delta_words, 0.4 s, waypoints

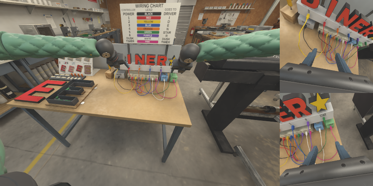R 261 293 611, 9 76 64, 99 0 -14, 58. L -119 274 639, 27 74 61, 96 -24 -13, 61. Base. Head 8 38. Camera 1372, 0 62 78, 100 0 0

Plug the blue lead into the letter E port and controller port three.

R right 8 up 20 near 25 tipaway 0 L away 1 tipaway 0 B500500500
